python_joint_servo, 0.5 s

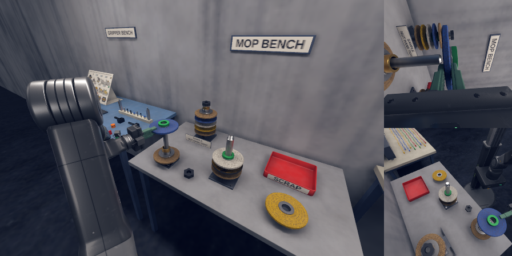R joints 8 38 83 81 -75 33, 565 -297 231, 16 -99 0, 0 0 100, 12. Torso joints 346. Camera -95 -53 633, 71 -51 -50, -58 -81 0
arm.servo_j([0.140, 0.661, 1.454, 1.408, -1.312, 0.568])
arm.gripper.move(0.012)
torso.move(0.346)

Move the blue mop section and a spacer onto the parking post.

arm.servo_j([0.136, 0.775, 1.477, 1.373, -1.343, 0.706])
arm.gripper.move(0.000)
